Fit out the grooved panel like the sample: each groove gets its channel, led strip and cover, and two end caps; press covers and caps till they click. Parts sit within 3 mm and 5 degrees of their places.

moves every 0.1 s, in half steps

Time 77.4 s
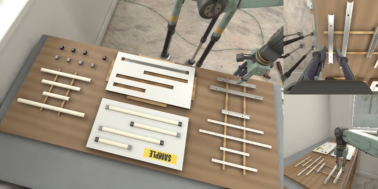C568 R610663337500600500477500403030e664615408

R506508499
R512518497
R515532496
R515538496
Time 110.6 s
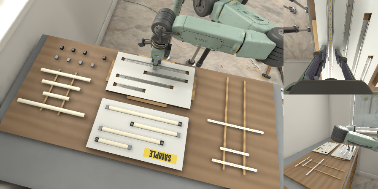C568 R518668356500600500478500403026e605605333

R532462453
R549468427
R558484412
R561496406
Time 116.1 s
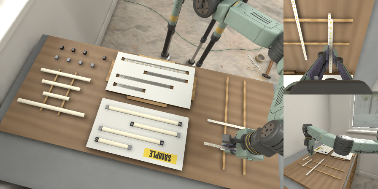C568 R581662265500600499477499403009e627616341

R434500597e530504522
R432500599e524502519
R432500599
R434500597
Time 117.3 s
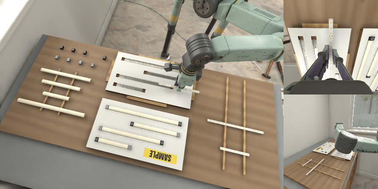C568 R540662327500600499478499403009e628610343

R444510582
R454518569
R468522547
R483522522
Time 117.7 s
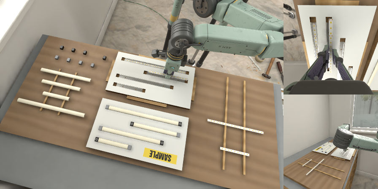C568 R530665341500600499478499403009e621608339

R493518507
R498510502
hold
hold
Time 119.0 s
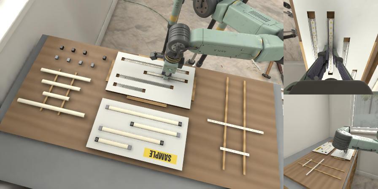C568 R530670342500600500478500403009e620611338

hold
R500500500500500500517
hold
hold
hold
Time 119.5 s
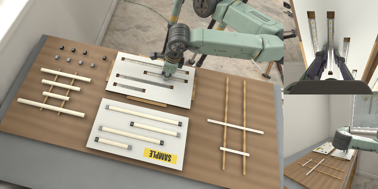C568 R530670342500600500478500403022e620611338

hold
hold
R502494500
R502482498
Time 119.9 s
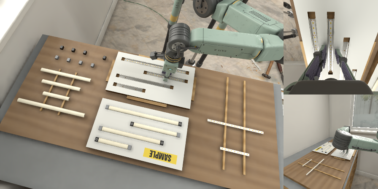C568 R530669342500600500478500403026e620610338

R514470487
R534464470
R554466452
R571480440
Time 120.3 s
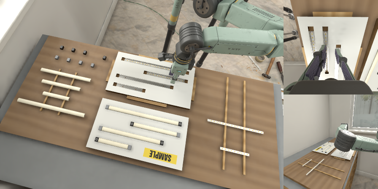C568 R538662334500600500478500403026e626609343

R576492434
R578500433
R578502433
R581504429
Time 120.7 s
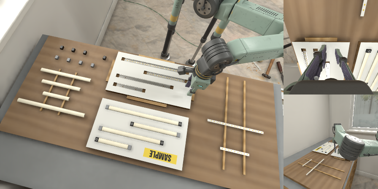C568 R555662320499600500478500403026e638614351

R577504430
R581502429
R576502432
R576502432e515484524
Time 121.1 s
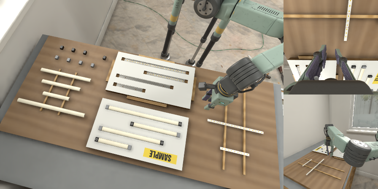C568 R572663305499600501477500403026e644617357

R574504434e510476519
R572500438
R563502445
R551502456
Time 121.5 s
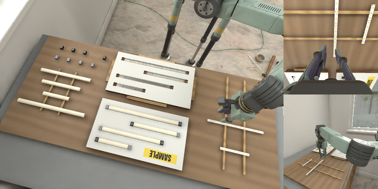C568 R586663292500600501478500403026e646615359

R538502466
R525500479
R512500487
R505500494
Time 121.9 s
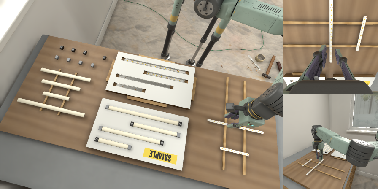C568 R591663288500600500478500403026e645615359

hold
hold
R508504499
R519510496
R533520492
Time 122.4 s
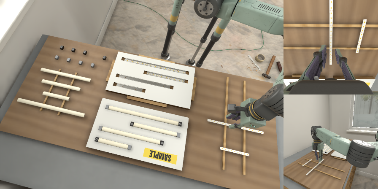C568 R594665288500600500478500403026e646616360

R542530489
R539536490
R529534493
R515526496
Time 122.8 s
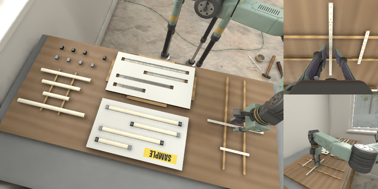C568 R601672286500600500478500403026e648620362

R506520499
hold
R500502500
hold
hold
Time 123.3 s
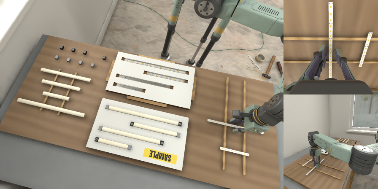C568 R601674286500600500478500403026e649621362

R500500500500500500481
hold
hold
hold
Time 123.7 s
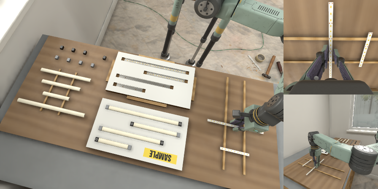C568 R601674286500600500478500403011e649621362

hold
hold
hold
R500500500500500500497
R500492500500500500497
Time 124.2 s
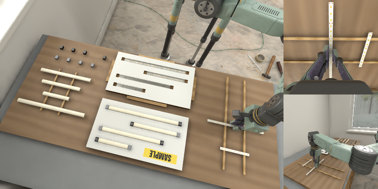C568 R601674286500600500478500403009e649621362

R498478502500500500497
R485460508500500500497
R461448520500500500497
R438452531
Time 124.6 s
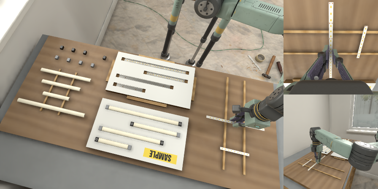C568 R596665288500600500478500403009e648617362

R417466543
R404484549
R399494553
R401500553
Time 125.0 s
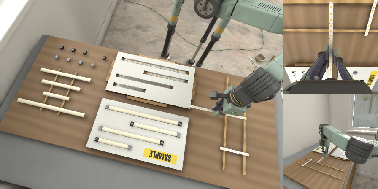C568 R576662299501600499478500403009e644613358

R401500551
R399500551
R398500551
R399500551
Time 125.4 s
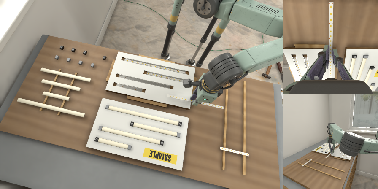C568 R555662310501600500478500403009e636610351

R401500551
R399500553
R399500553
R399500551
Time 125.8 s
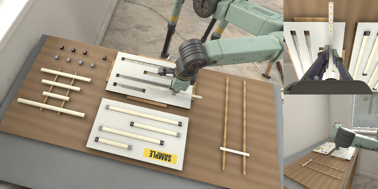C568 R533662321500600500478500403009e623606342

R399500551
R401502551
R408506548
R419510543
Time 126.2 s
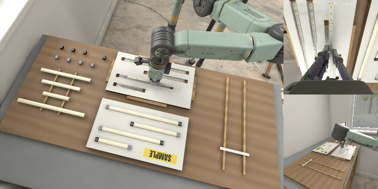C568 R513663332501600500478500403009e605602334

R436516533
R457522521
R479524512
R493518505
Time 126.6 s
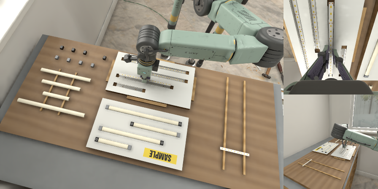C568 R505667336500600500478500403009e595603330

hold
hold
R500500498
hold
hold
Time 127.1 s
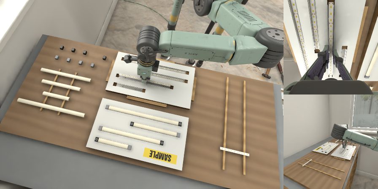C568 R505667336500600500478500403009e595603330

R500506500
R500510500
R500512500
R500510500
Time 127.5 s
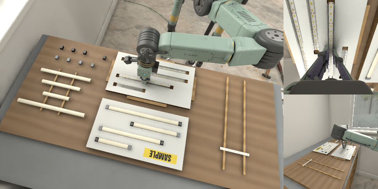C568 R505669336500600500478500403009e595604330

R500508500
R500506500
hold
hold
hold
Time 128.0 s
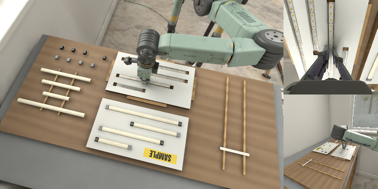C568 R505670336500600500478500403009e595605330

R500500500500500500517
hold
hold
hold
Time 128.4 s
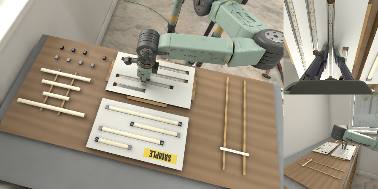C568 R505670336500600500478500403023e595605330

hold
hold
R502492498
R504478496
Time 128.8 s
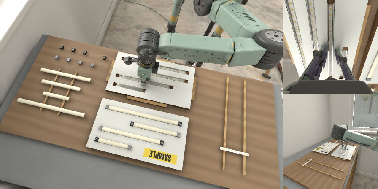C568 R505669336500600500478500403026e595605330

R520466484
R545462463
R567468443
R582482431
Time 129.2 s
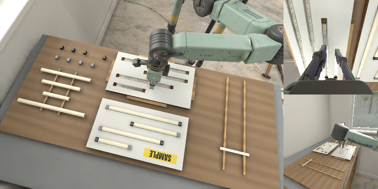C568 R516662327500600500478500403026e604603333

R589496426
R589502428
R589502428
R587502428
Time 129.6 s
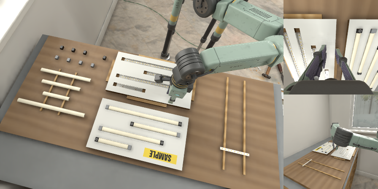C568 R535662311499600500478500403026e619606339

R587502428
R589502426
R589502426
R589502426
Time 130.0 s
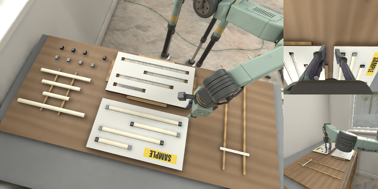C568 R554663295500600500478500403026e628610344

R589502428
R589502426
R587502426
R587502426
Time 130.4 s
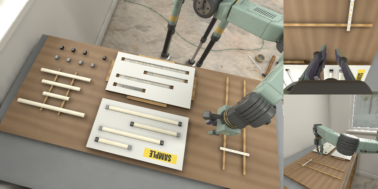C568 R573663279499600501478500403026e632612346

R587502429
R582500431
R576500436
R561502447
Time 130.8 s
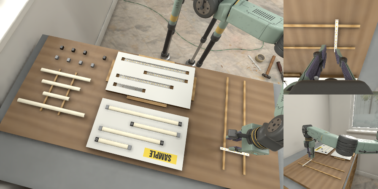C568 R590663266499600501478501403026e631614345

R545502461
R529500473
R514500483
R505500493
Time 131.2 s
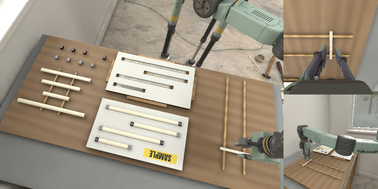C568 R595663260500600500478500403026e629614343

hold
hold
R500510500
R500524500
R500540500
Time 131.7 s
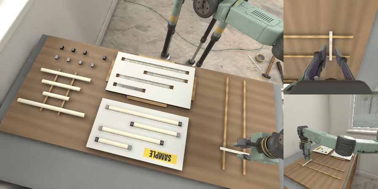C568 R595666260500600500478500403026e630615343

R498544500
R498536500
R500524500
hold
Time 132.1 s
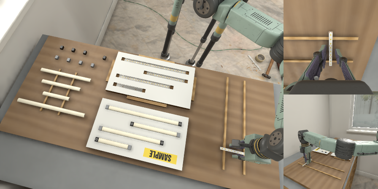C568 R595673260500600500478500403026e631619343

R500502500
hold
hold
R500500500500500500480
hold
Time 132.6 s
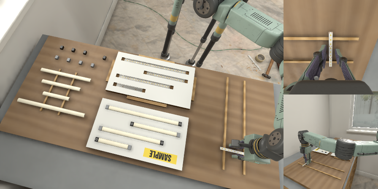C568 R595674260500600500478500403025e631619343

hold
hold
hold
hold
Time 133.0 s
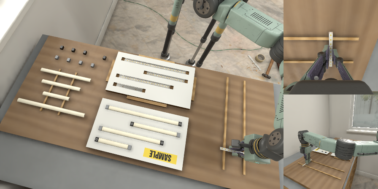C568 R595674260500600500478500403009e631619343

hold
hold
R500492500
R498480502
R487462509
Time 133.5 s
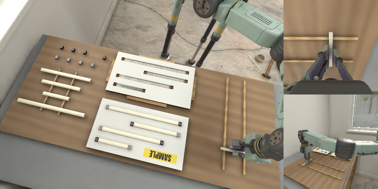C568 R595672260500600500478500403009e631618343

R467448520
R444448534
R424464548
R413484554
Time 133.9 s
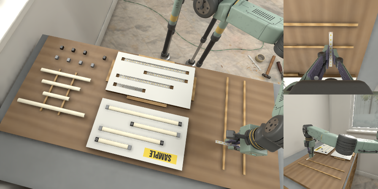C568 R584662267500600499478499403009e630613344

R409494556
R407498558e489502491
R407500558e485502488
R409502556
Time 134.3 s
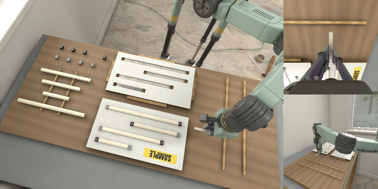C568 R565661280500600499478499403009e628612343

R409500556
R407500558
R407500558
R407500558
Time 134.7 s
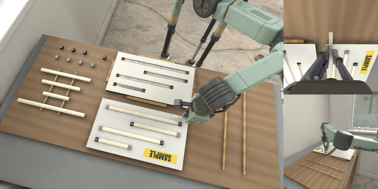C568 R545662292500600500478500403009e622610339

R409500558
R407500560
R409500558
R409500556
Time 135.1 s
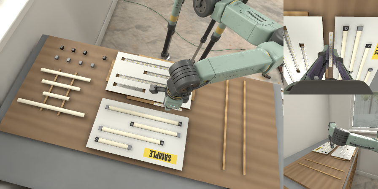C568 R526662304500600500478500403009e611607334

R407500558
R407500558
R409500556
R409502556
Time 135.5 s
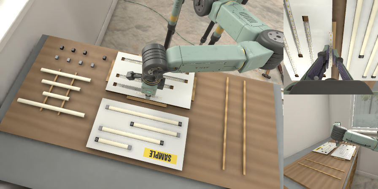C568 R506662317500600500478500403009e595605330

R413506554
R426512546
R444518536
R463522524
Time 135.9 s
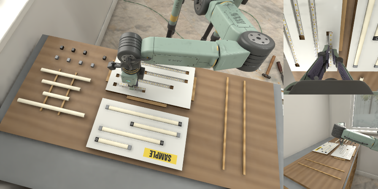C568 R490664327501600500478500403009e581605328

R481522512
R494516503
hold
hold
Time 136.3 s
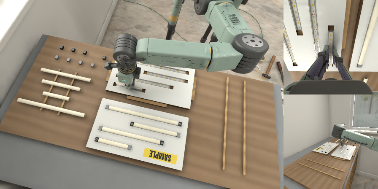C568 R488667328500600500478500403009e578606327

hold
R500506500
R502512500
R502512500500502500500
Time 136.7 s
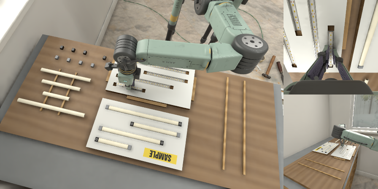C568 R488669328500600500478500403009e578607327

R500510498
R500508500
R500506500
hold
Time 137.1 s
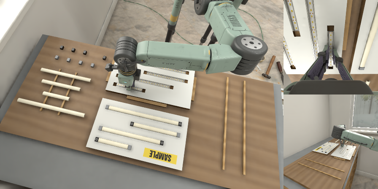C568 R488670328500600500477500403009e578608327

hold
hold
R500500500500500500520
hold
hold
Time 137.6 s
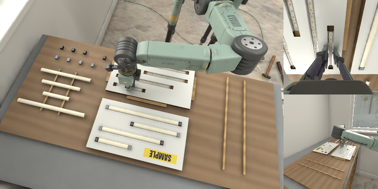C568 R488670328500600500477500403018e579608327

hold
hold
hold
R500494500
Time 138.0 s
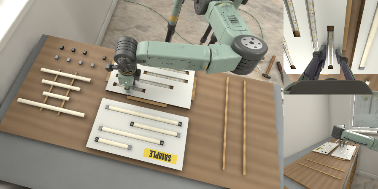C568 R488670328500600500477500403029e578608327

R500482498
R504470480
R511462455
R516468427
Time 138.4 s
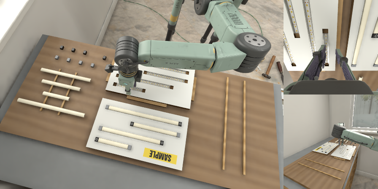C568 R490664322500600500477500403029e580606327

R521482408
R522494400
R524500394
R524504396
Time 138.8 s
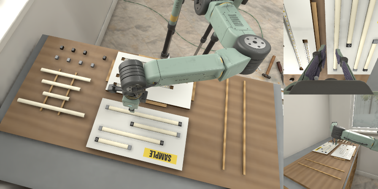C568 R494662300500600501477501403029e581607327

R524504394
R522504398
R521504406
R518504415
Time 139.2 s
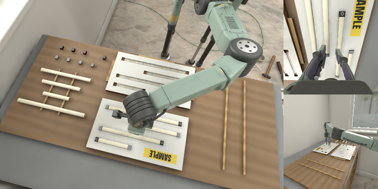C568 R499663279500600501477501403029e577611326

R514502433
R510502449498498500500
R506500466
R504500482
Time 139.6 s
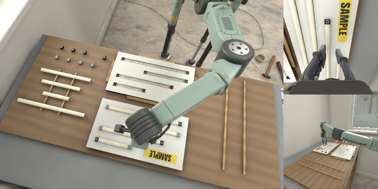C568 R501663270500600501478501402029e571612326

hold
hold
R498500500
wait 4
B500497500
